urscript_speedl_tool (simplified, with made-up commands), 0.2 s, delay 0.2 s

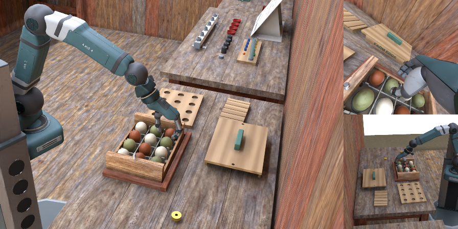R 29 767 1094, 1 100 9, 91 3 -41, 42, tips 15 18 124, 22 75 126, 4 75 126. Base. Camera 858, 3 54 84, 100 -6 0

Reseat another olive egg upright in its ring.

speedl(in_tool([-0.004, 0.005, 0.076, -0.01, -0.05, -0.09]), a=5)
rq_move(143)
set_thumb([0.000, 0.000, 0.000])
set_index([0.000, 0.000, 0.000])
set_middle([0.000, 0.000, 0.000])
set_base([0.000, 0.000, 0.00])
